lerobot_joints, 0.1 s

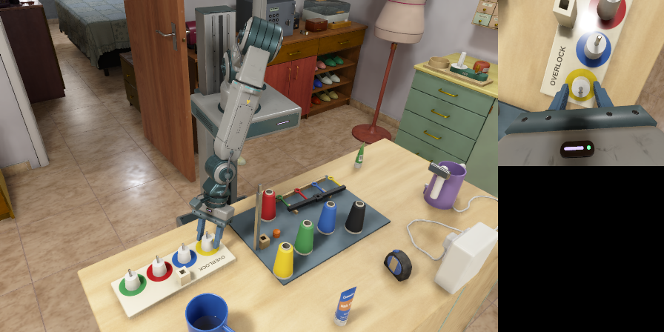R joints 16 55 -22 108 -113 -9 -34, 491 -323 41, 16 -26 -95, -85 -52 0, 47. Torso joints 598. Base. Camera 1194 -601 839, -71 41 -58, 48 88 3
{"j1.pos": 16.5, "j2.pos": 54.9, "j3.pos": -21.7, "j4.pos": 108.1, "j5.pos": -113.0, "j6.pos": -8.9, "j7.pos": -34.1, "grip.pos": 43, "t1.pos": 597.7, "forward.pos": 0.0, "left.pos": 0.0, "turn_left.pos": 0.0}

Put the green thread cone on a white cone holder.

{"j1.pos": 15.5, "j2.pos": 54.1, "j3.pos": -22.8, "j4.pos": 108.8, "j5.pos": -113.3, "j6.pos": -9.6, "j7.pos": -33.5, "grip.pos": 43, "t1.pos": 597.8, "forward.pos": -0.2, "left.pos": 0.0, "turn_left.pos": 0.0}
